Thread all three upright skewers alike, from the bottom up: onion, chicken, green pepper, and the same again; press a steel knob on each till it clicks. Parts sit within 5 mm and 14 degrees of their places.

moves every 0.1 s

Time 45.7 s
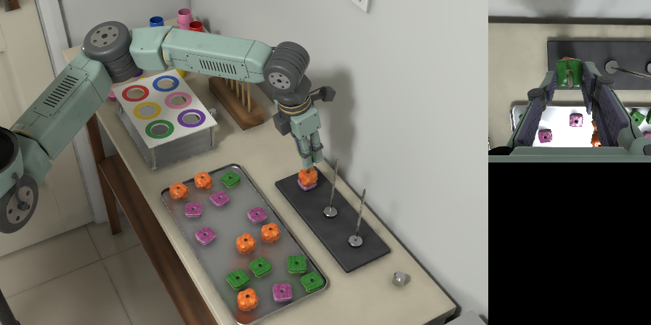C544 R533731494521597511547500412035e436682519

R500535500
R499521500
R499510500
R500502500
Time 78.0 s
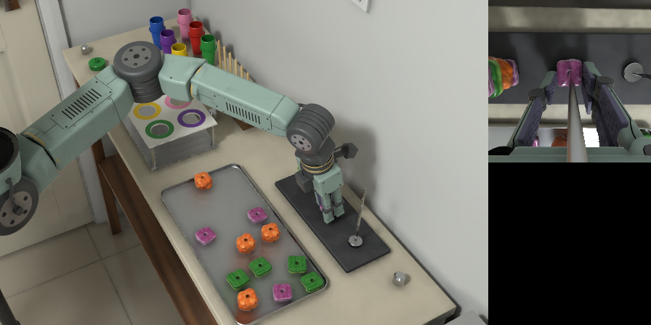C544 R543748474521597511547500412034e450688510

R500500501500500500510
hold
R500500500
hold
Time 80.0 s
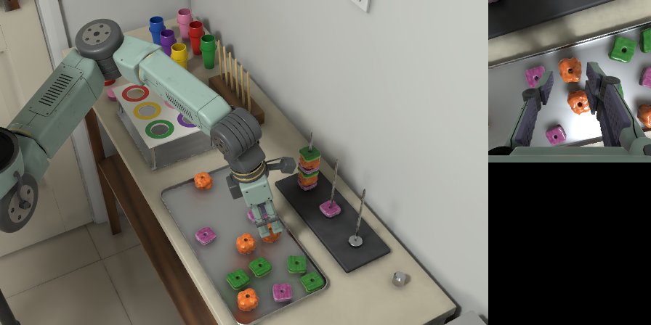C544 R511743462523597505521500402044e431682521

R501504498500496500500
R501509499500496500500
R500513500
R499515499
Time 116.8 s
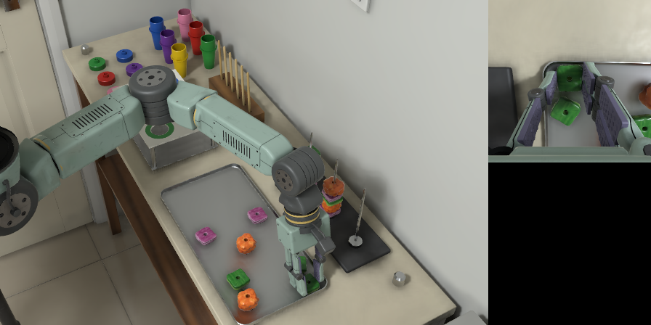C544 R530753432512597479412500452034e456699506

R500498500
R500486500500497500500
R501473501500493500500
R501468507500485500500
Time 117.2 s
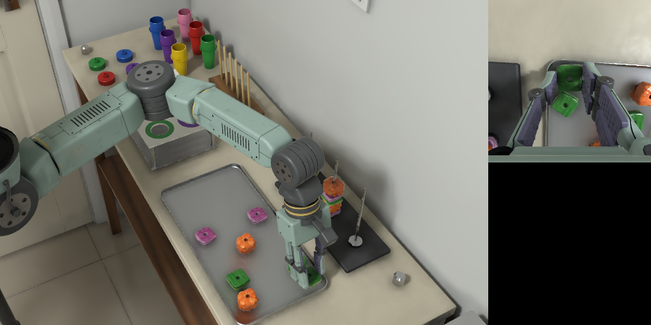C544 R530745433513597480416500446034e456696506

R503470514500478500500
R505473521500473500500
R506472527500469500500e489481506
R506472531500468500500e489483506
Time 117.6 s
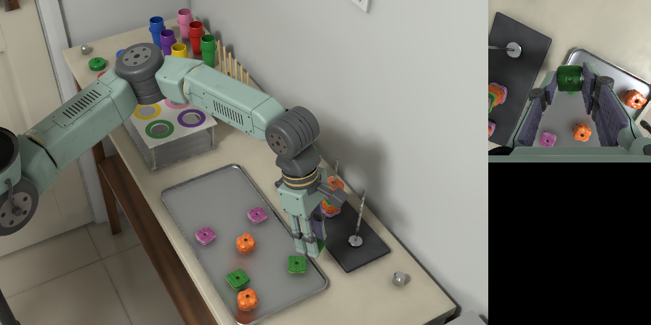C544 R532733443520597487445500416034e452687508

R507474531500468500500e490479503
R508475531500468500500e491478501
R507474531500467500500
R507473532500467500500
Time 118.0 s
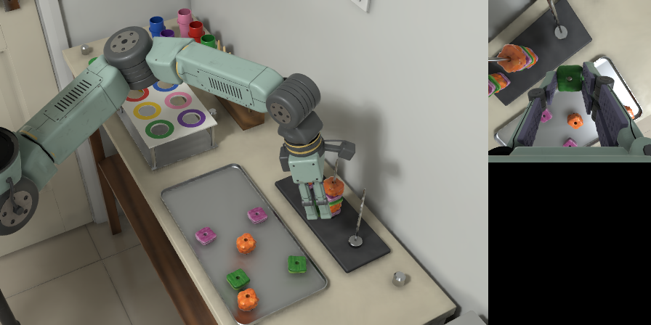C544 R535722456524597497490500400034e448679509

R507474531500468500500
R508475530501468500500
R507477528501471500500
R506479524500475500500
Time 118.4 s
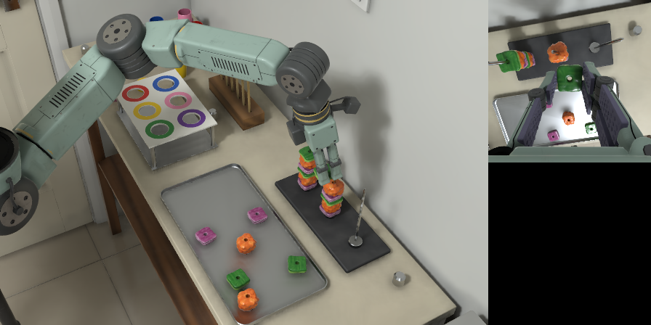C544 R538711469523597508535500406034e446670506

R504484519500481500500e503496495
R503491511501489500500e504501497
R502498503500496500500
hold
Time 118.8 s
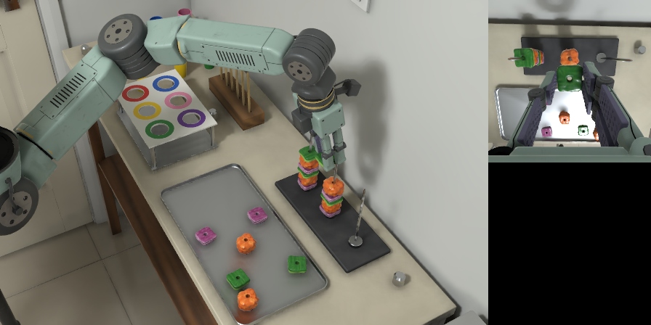C544 R539708472521597511548500412034e447669505

hold
hold
hold
R508500505501500500500
R515500509
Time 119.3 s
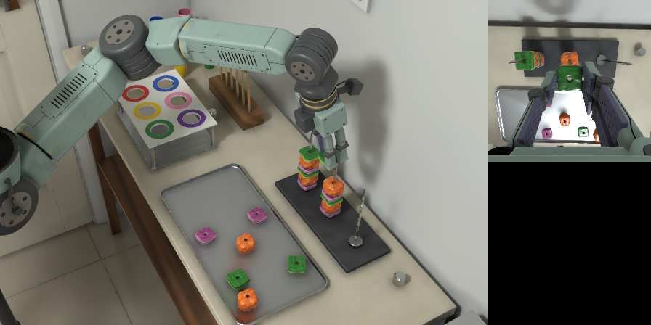C544 R541708474521597512548500412034e448669504

R514501508
R508503504
R504504502
R502505501500500499500
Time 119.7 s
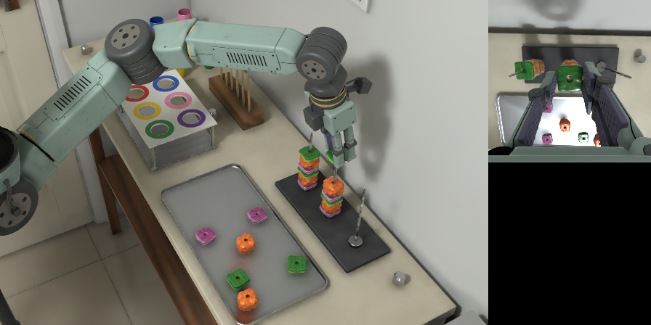C544 R545709475521597512548500412034e451670502

R500507500
R499511500
R500518500
R500526501
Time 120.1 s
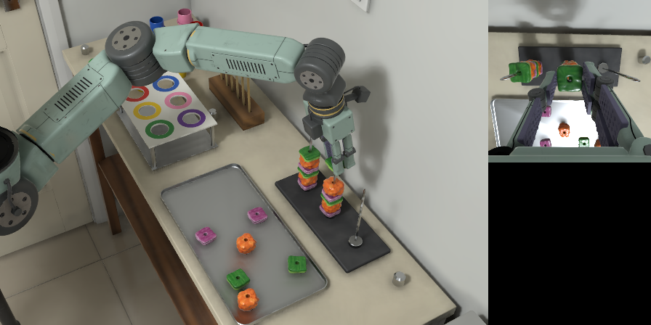C544 R545715475522597512548500412034e450672504

R500530501
R500528501
R500520500
R500510500
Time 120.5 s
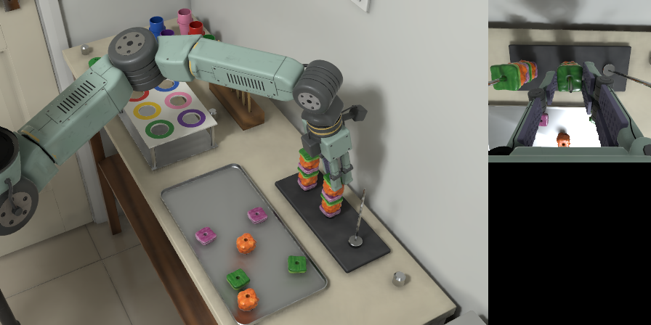C544 R545726475522597512548500412034e450677506

hold
hold
hold
R500500501500500500510
hold
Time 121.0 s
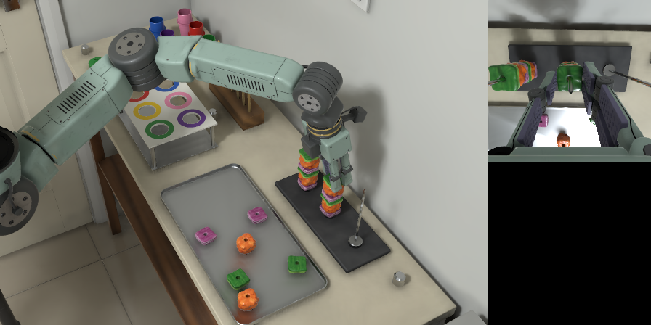C544 R545726475522597512548500412036e450678506

hold
hold
R493496496
R481488489
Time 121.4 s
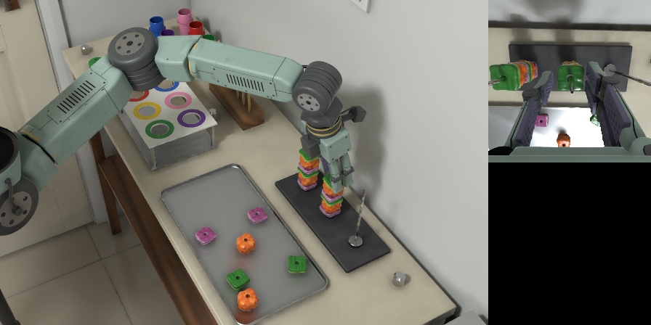C544 R544726475522597512548500412044e449677507

R468490487
R458504490
R453519497500501501500
R455527503
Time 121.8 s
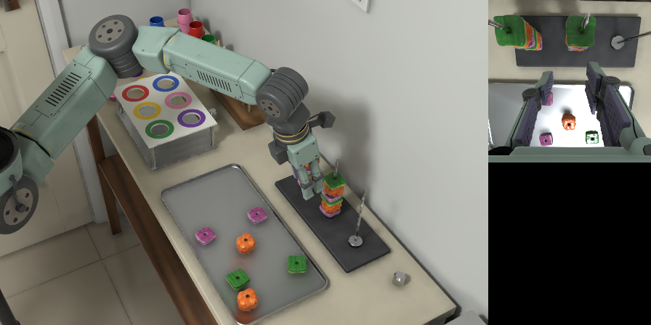C544 R530725471522597512547500412044e439675514

R457531506499501501500e469514524
R456534507e468517523
R462529507
R470522505500501501500
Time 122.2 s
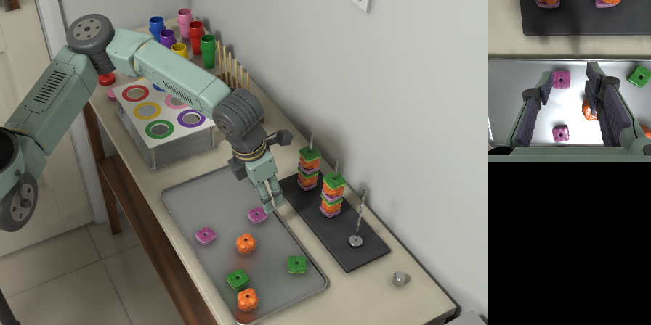C544 R509739474522597511546500411044e425681524

R481513503
R492506501
R498502500
hold
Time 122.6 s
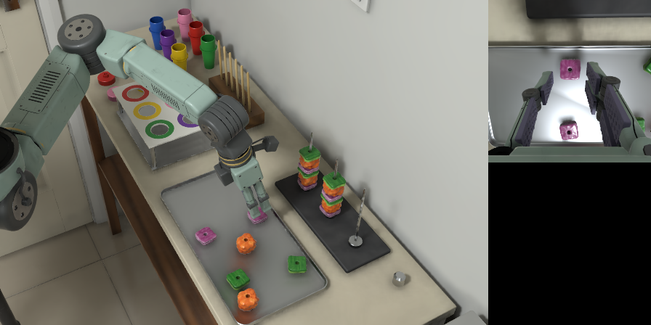C544 R504743475522597511546500411044e421682526

hold
R500509500500501500500
R500519500500502500500
R500521501
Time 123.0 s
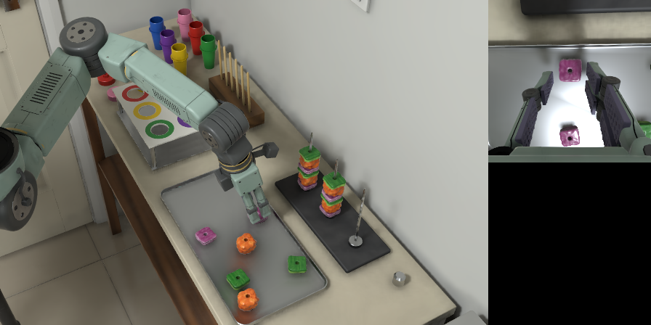C544 R504748475522597511544500410044e422684526

R500517500500501500500
R500512500
R500507500
R500503500
